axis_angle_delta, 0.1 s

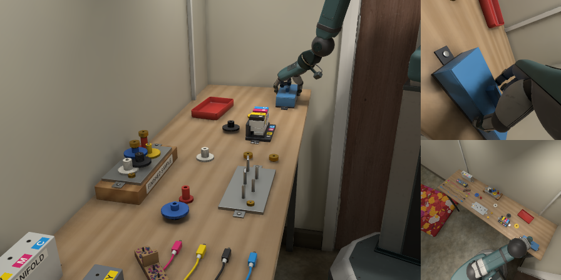R -47 -529 32, -39 -13 -91, 32 -95 0, 40, tips 14 10 124, 14 86 124, 6 45 62. Base. Camera 1371 61 499, -76 -51 -40, -55 84 -3

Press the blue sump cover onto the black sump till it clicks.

position: 0.1 -0.2 -0.1; rotation: 0.98 0.07 0.16 0.3; gripper: 2.7; thumb: 0.2 2.4 -0.4; index: 0.2 -2.6 -0.2; middle: 0.0 0.1 -0.2
base: 0.0 0.0 0.0
